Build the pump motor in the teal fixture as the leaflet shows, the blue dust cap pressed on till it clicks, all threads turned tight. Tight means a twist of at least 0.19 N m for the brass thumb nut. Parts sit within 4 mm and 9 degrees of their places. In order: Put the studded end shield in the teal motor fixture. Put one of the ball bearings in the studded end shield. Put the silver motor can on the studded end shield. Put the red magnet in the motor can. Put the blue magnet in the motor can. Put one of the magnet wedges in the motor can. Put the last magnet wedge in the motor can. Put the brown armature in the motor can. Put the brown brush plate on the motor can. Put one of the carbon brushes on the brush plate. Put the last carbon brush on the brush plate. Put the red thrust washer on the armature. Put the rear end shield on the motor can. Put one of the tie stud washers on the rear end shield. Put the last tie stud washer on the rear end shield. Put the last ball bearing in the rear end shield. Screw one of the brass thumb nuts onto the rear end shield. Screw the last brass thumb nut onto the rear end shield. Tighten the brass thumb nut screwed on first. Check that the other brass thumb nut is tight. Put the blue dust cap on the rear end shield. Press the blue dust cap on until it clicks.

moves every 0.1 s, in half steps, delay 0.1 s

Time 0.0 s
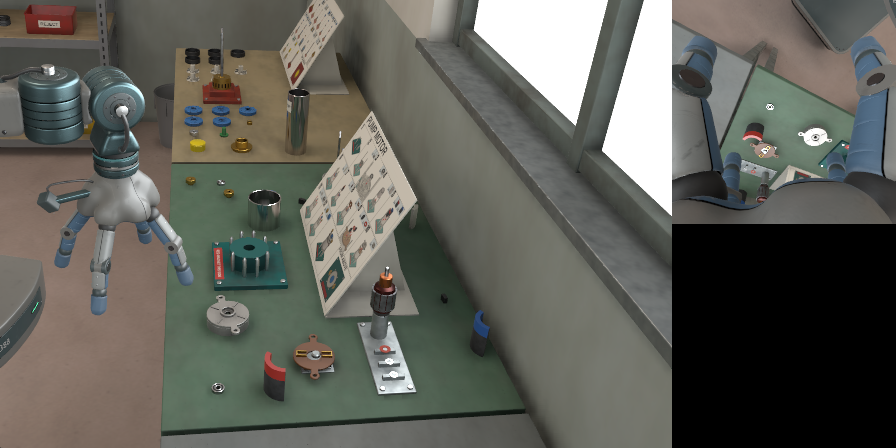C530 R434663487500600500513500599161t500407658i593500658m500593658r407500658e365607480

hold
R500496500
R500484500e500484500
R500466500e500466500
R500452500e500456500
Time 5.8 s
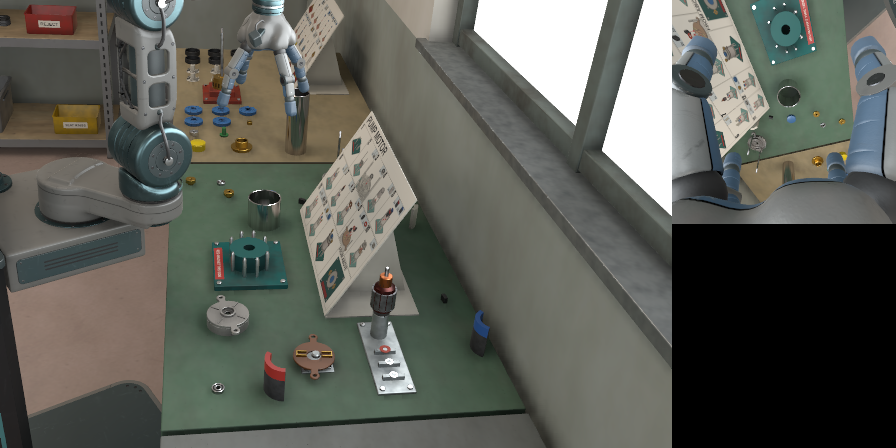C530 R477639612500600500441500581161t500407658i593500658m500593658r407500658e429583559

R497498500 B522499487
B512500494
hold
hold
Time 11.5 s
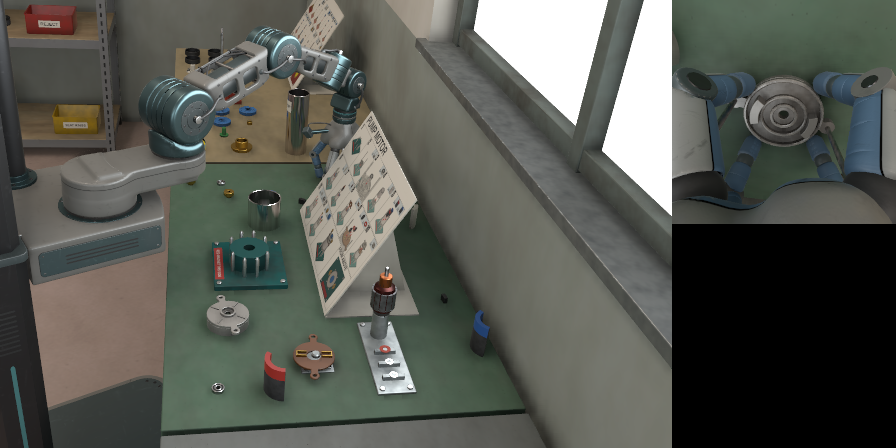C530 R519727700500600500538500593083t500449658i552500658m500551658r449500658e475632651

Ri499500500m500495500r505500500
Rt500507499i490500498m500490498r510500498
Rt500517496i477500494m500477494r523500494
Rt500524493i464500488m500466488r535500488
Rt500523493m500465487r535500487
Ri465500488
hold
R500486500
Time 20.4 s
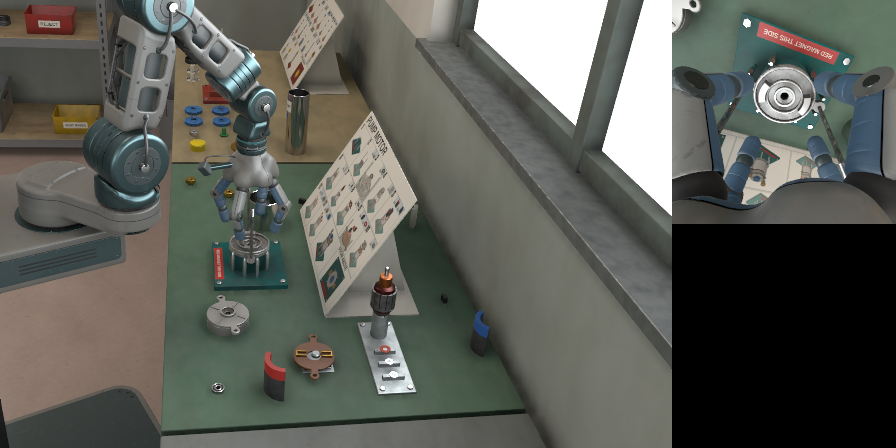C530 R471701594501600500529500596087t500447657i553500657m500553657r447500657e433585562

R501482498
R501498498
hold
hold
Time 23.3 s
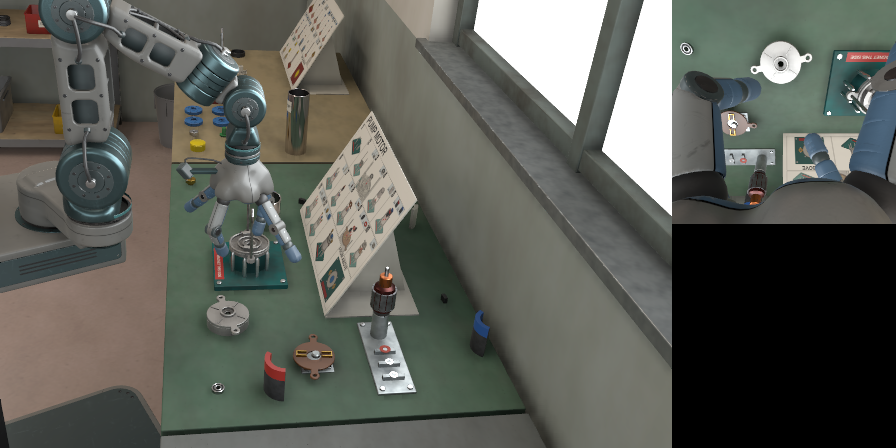C530 R470686544499600501558500581070t500458658i624500638m500546658r376500638e410583537

R494532400t500513500m500487500
R494532400t500512500m500488500
R493532401t500512500m500488500
R493534401t500505500m500487500
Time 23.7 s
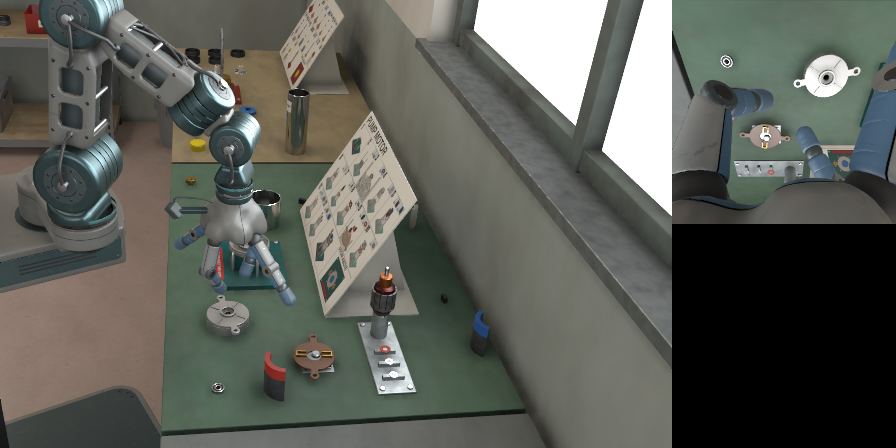C530 R469693523499600501558500582039t500474658i624500638m500531658r376500638e413583531

R492542408t500505500m500495500
R494554418m500495500
R496562442t500506498m500493497
R498562470t500501500m500498500
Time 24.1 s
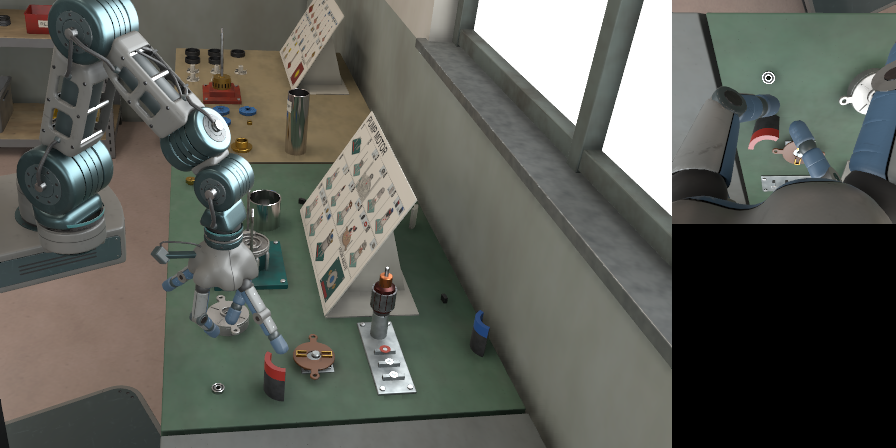C530 R468702503499600501558500582022t500481658i624500638m500522658r376500638e420586522

R499542492t500505497m500492496r501500501
R500518500t500498501m500501501r500500499
Rm500500501r500500499
Rr499500499
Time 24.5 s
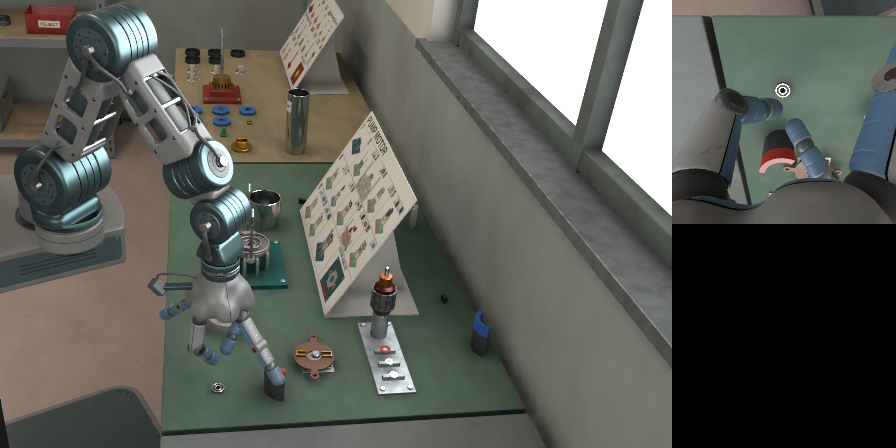C530 R467711499500600500558500581012t500485656i624500638m500516655r377500639e427590518

Rm500501501
hold
R500506500
R500524497e510514488
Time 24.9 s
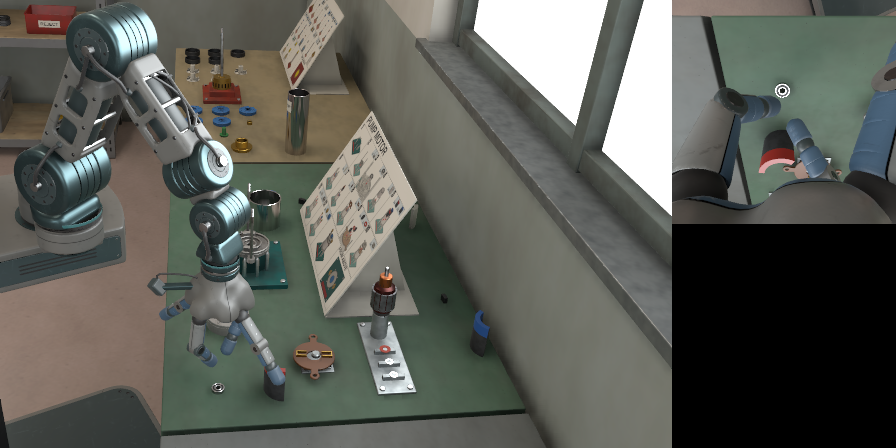C530 R467711499500600500558500581017t500482657i624500638m500518657r375500637e427590518

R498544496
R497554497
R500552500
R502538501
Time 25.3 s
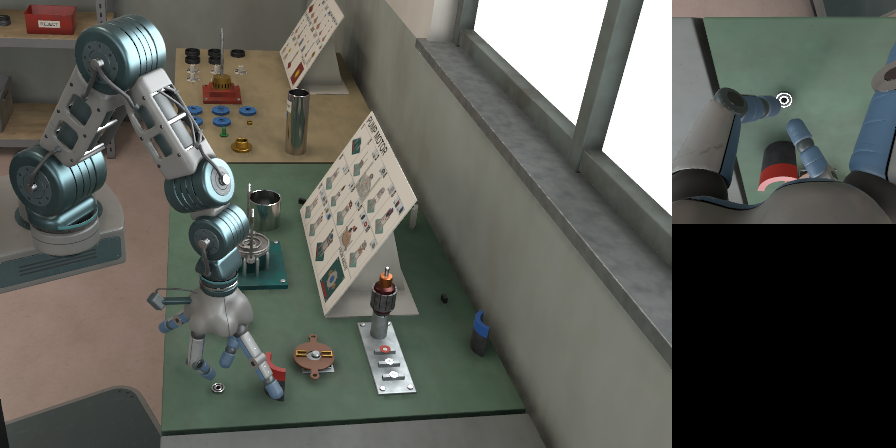C530 R467719498500600500558500581017t500482657i624500638m500518657r375500638e431594515

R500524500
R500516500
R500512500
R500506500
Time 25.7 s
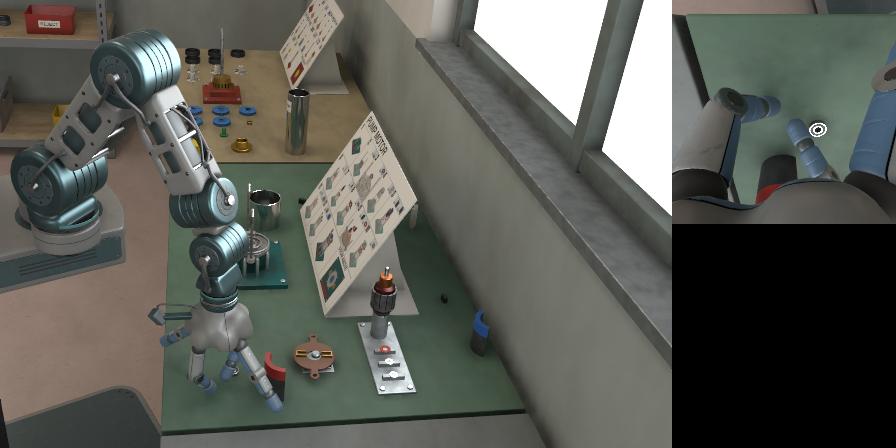C530 R467726499500600500558500581017t500482657i624500638m500518657r375500638e436597513

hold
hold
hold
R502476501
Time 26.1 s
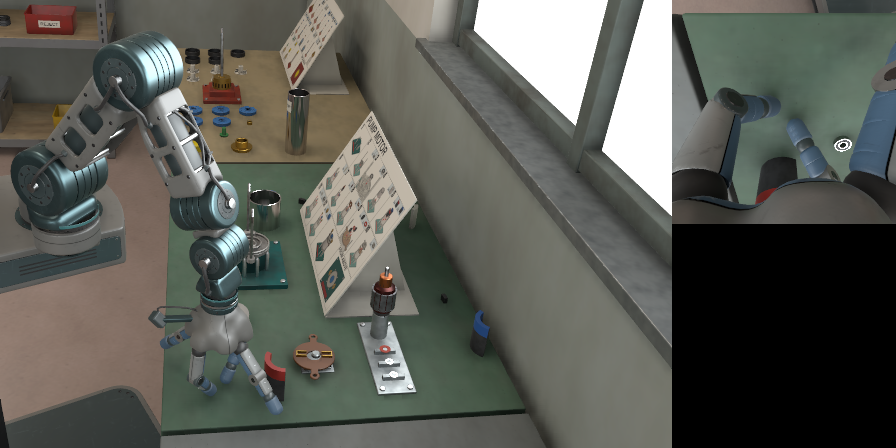C530 R467726499500600500558500581017t500482657i624500638m500518657r375500638e437597513

R503450505500498500500
R508442522500492500500
R517448540500486500500
R527448558500478500500
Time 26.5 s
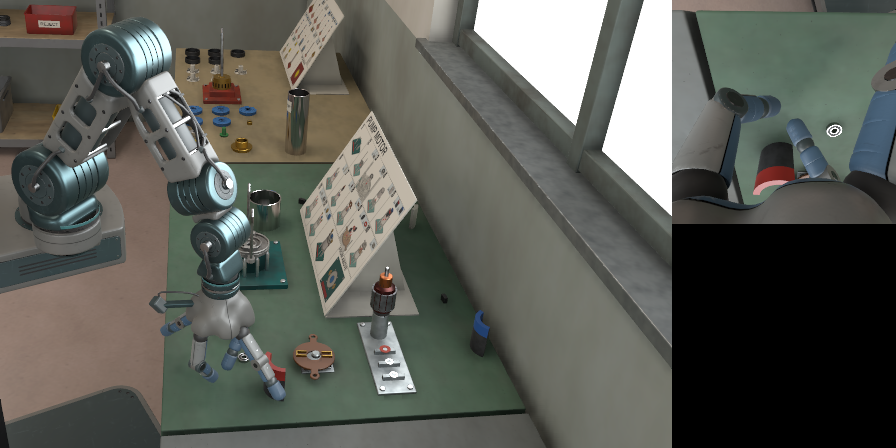C530 R468718500500600500556500583017t500482657i624500638m500518657r375500638e432593516

R530448568502472501500
R523458560502474501500
R517476542500480500500
R511506524500488500500
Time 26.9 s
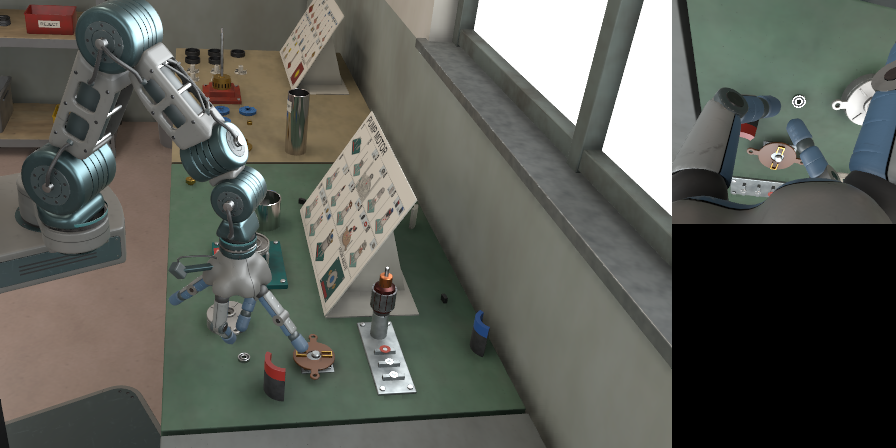C530 R473708513500600500541500591017t500482657i624500638m500518657r375500638e428588525

R506528512500494500500
R502526504
hold
hold
